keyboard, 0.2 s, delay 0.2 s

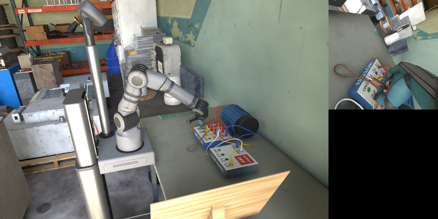R 176 608 1092, 29 95 8, -9 -5 99, 1, tips 16 28 90, 16 46 92, 5 38 53. Base. Camera 764, -2 41 91, 100 6 0

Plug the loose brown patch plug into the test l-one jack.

> d26 f8 s28 i2 q1 l8 x1 thumb 1 3 -3 index 1 -3 -3
